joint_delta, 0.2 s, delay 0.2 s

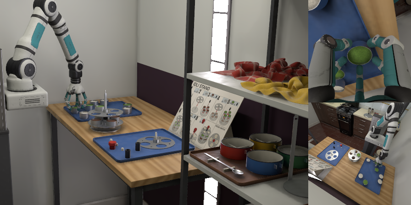R joints -31 25 128 8 27 -74, 406 225 45, -1 6 -100, -14 99 6, 63, tips 0 -39 147, 37 -12 147, 23 32 147, -23 33 146, -38 -12 147. Torso joints 724. Base. Camera -348 -2233 707, 45 86 -24, 89 -46 2

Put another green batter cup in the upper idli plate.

R500507500502492498476t500507500i492502499m495493499r506492499l508503499 B500500500
